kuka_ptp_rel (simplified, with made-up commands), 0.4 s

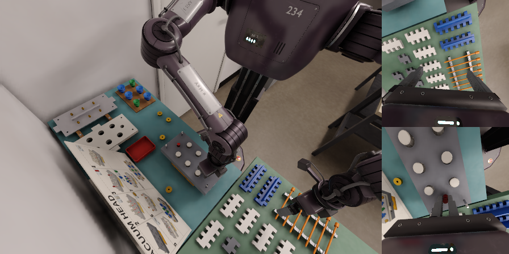R joints 81 0 -112 78 -66 -5 103, 427 51 92, 0 0 -100, -91 42 0, 12. L joints 110 68 -130 114 -67 -2 -172, 401 331 182, 0 0 -100, -82 57 0, 110. Torso joints 867. Base. Camera 690 57 740, -51 -23 -83, -53 84 9

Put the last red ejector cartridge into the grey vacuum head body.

R: PTP_REL {A1 -0.86, A2 -0.24, A3 -0.56, A4 -0.96, A5 0.76, A6 -0.35, A7 -0.60}
R: GRIP(0.5)
